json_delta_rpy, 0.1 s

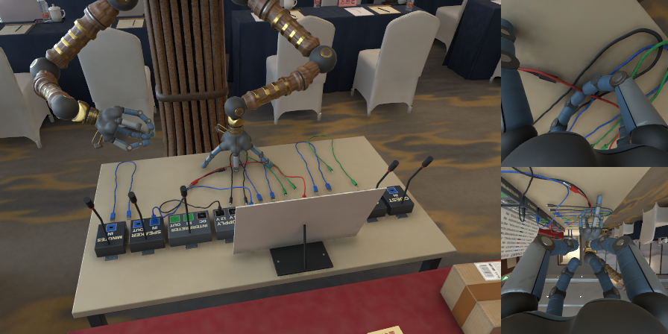R 532 -194 224, 0 88 -48, -71 34 62, 38, tips 0 -28 179, 28 0 179, 0 29 179, -28 0 179. L 496 138 3, 0 0 -100, -98 18 0, 0, tips 0 9 163, 138 0 164, 0 -9 163, -139 0 163. Base. Camera 1773 -47 965, -79 15 -60, 19 98 0

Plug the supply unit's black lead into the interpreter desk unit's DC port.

{"left": {"position": {"x": 4.6, "y": 1.3, "z": 11.6}, "index": {"index_x": -3.4, "index_y": 0.0, "index_z": 1.3}, "ring": {"ring_x": 2.5, "ring_y": 0.0, "ring_z": 1.8}}}
